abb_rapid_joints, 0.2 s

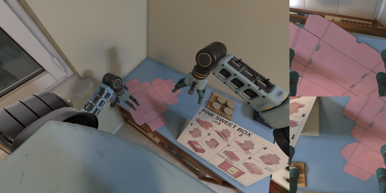R joints 75 13 -77 84 75 -98 -22, 475 1 327, 0 0 -100, 0 100 0, 112, tips 19 -66 131, 19 66 131, -19 66 131, -19 -66 131. L joints -17 19 10 121 32 -98 -86, 348 296 160, 11 -17 -98, 0 98 -18, 112, tips 19 66 131, 19 -66 131, -19 -66 131, -19 66 131. Torso joints 911. Base. Head 30 58. Camera 113 36 776, 46 26 -85, 50 -87 0
T_ROB_R: MoveAbsJ [75.3,12.9,-77.3,84.0,74.6,-97.6,-21.6], vmax, fine, tool0;
T_ROB_R: g_MoveTo 111.7;
T_ROB_R: Set_thumb [18.6,-65.8,131.2];
T_ROB_R: Set_index [18.6,65.7,131.2];
T_ROB_R: Set_middle [-18.6,65.7,131.2];
T_ROB_R: Set_ring [-18.6,-65.7,131.2];
T_ROB_L: MoveAbsJ [-17.3,19.3,10.0,120.6,32.0,-97.9,-85.8], vmax, fine, tool0;
T_ROB_L: g_MoveTo 111.7;
T_ROB_L: Set_thumb [18.6,66.1,131.1];
T_ROB_L: Set_index [18.6,-66.1,131.0];
T_ROB_L: Set_middle [-18.6,-66.1,131.0];
T_ROB_L: Set_ring [-18.6,66.1,131.0];
Set_torso [910.5];
Set_base [0.0,0.0,0.0];
Set_head [30.1,58.1];

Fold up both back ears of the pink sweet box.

T_ROB_L: MoveAbsJ [-15.1,16.3,6.1,120.0,29.2,-97.5,-101.6], vmax, fine, tool0;
